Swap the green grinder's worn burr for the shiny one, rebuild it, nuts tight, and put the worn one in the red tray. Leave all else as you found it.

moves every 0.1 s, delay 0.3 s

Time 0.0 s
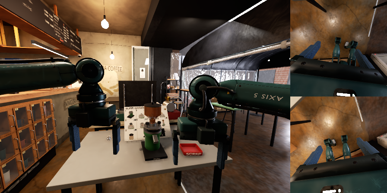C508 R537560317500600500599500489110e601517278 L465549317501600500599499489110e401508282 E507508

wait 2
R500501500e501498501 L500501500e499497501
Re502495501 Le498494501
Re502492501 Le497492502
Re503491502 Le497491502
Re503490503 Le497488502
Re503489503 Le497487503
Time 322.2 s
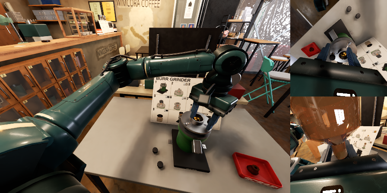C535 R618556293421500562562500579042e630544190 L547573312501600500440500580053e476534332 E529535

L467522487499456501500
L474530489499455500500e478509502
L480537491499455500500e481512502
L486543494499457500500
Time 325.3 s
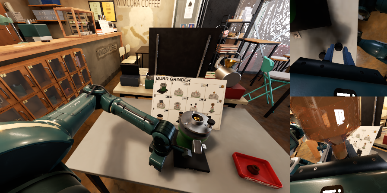C535 R618556293421500562562500579042e630544190 L516626301500600500450500414025e449561334 E529535

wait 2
L499492500
L499482500
L500475500500497500500
L501471501500493501500
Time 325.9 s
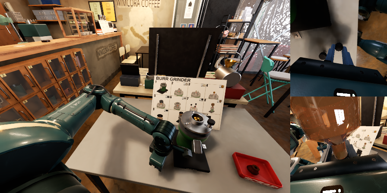C535 R618556293421500562562500579042e630544190 L516626301500600500450500414023e450561334 E529535

L501466502500483501500e502482503
L502461502500472500500e501480503
L503459503500463500500e501479503
L504458504499457500500e502479502
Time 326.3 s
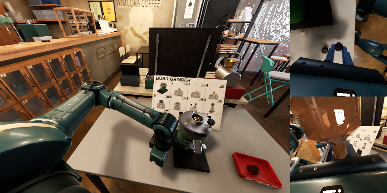C535 R618556293421500562562500579042e630544190 L516616301500600500454500411023e450556335 E529535

L504458504499455500500e504478501
Re500499500 L505459505500455501500e505477500
L507462508500455501500e506478500
L510467510499455500500e508479498
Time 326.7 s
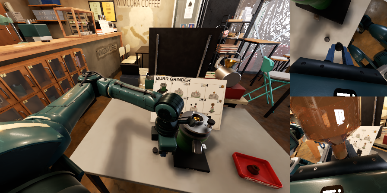C535 R618556293421500562562500579042e630544190 L517598302500600500506500400023e450547336 E529535

L514473513499456500500e509480498
L518479517500456500500
L522485521500455500500
L525491524500455500500
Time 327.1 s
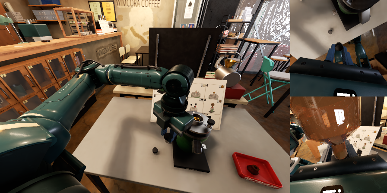C535 R618556293421500562562500579042e630543191 L520581305500600500568500427023e453537336 E529535

L528495527500455500500
L531498529501456500500
L532500529501456500500
L532501530501455499500e525494494
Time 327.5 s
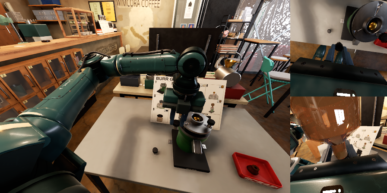C535 R618556293421500562562500579042e631543191 L530573314499600499599500486023e459532335 E529535

L532501530501455499500e526495493
L532501530501457499500e529496491
L529503527501461500500
L524504522500467500500
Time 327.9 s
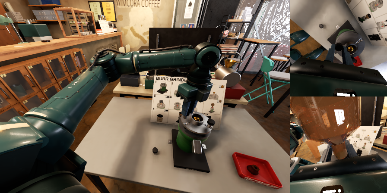C535 R618556293421500562562500579042e630543191 L543573327499600500585501552023e470530333 E529535

L514508513500480499500
L506512506501491499500
L502508502
hold
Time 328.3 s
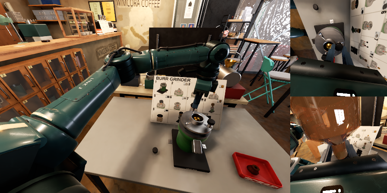C535 R618556293421500562562500579042e630543191 L556573339499600499541501591023e482529329 E529535

hold
hold
hold
hold
